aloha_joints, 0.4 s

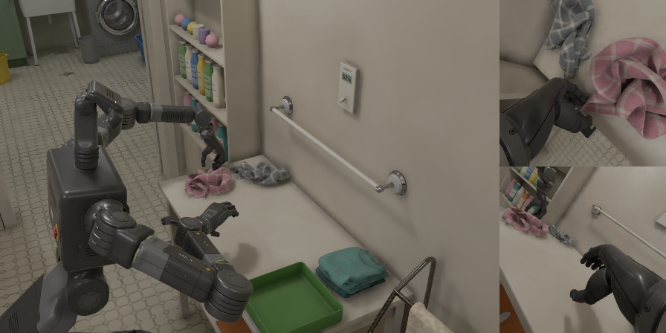R joints 74 49 -94 140 -8 -58 80, 424 -31 832, 47 32 -82, 67 47 57, 61, tips 15 9 124, 21 84 125, 4 84 125, -13 85 122, -28 86 109. L joints 101 55 -105 66 99 -65 -9, 566 436 769, -39 13 -91, -87 28 41, 30, tips 15 -25 124, 21 -69 125, 4 -70 125, -13 -70 122, -28 -71 109. Torso joints 183. Base. Camera -72 -1310 1841, 37 78 -50, 90 -44 -2
[1.761, 0.966, -1.838, 1.144, 1.720, -1.131, -0.164, 0.31, 0.015, -0.025, 0.124, 0.021, -0.069, 0.125, 0.004, -0.070, 0.125, -0.013, -0.070, 0.122, -0.028, -0.071, 0.109, 1.286, 0.861, -1.641, 2.448, -0.148, -1.019, 1.403, 0.63, 0.015, 0.009, 0.124, 0.021, 0.084, 0.125, 0.004, 0.084, 0.125, -0.013, 0.085, 0.122, -0.028, 0.086, 0.109, 0.183, 0.000, 0.000, 0.000]

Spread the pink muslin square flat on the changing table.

[1.761, 0.966, -1.838, 1.144, 1.719, -1.131, -0.164, 0.19, 0.015, -0.031, 0.124, 0.021, -0.063, 0.125, 0.004, -0.064, 0.125, -0.013, -0.062, 0.122, -0.027, -0.062, 0.109, 1.286, 0.861, -1.641, 2.447, -0.148, -1.019, 1.404, 0.63, 0.015, 0.009, 0.124, 0.021, 0.085, 0.125, 0.004, 0.085, 0.125, -0.013, 0.084, 0.121, -0.028, 0.086, 0.109, 0.183, 0.000, 0.000, 0.000]
